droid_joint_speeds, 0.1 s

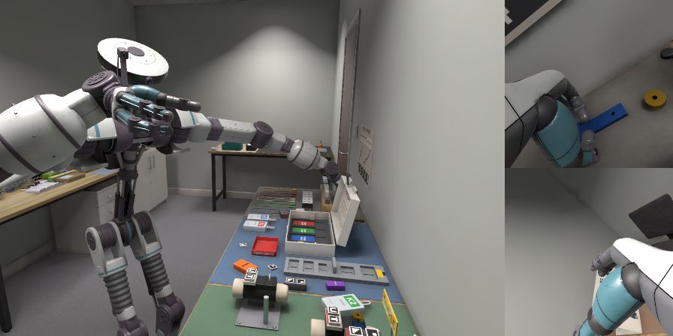R joints 73 65 -28 136 -150 85 -33, 669 -310 594, 87 46 -18, 44 -89 -13, 119, tips 21 -14 152, 30 130 154, 6 130 155. L joints 78 78 -97 43 131 -27 -27, 548 990 4, 0 0 -100, -89 -46 0, 7, tips 24 -37 133, 27 -74 135, 9 -54 89. Torso joints 522. Base. Camera 1140 -712 626, -58 78 -22, 80 60 0

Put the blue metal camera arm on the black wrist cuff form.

[0.00, 0.00, 0.00, 0.00, 0.00, 0.00, 0.00, 0.00, 0.000, 0.000, 0.000, 0.000, 0.000, 0.000, 0.000, 0.000, 0.000, 0.10, 0.07, -0.02, 0.10, -0.17, -0.03, 0.14, 1.00, 0.001, -0.011, -0.003, 0.002, 0.017, -0.012, 0.000, 0.000, -0.012, 0.000, 0.000, 0.000, 0.00]
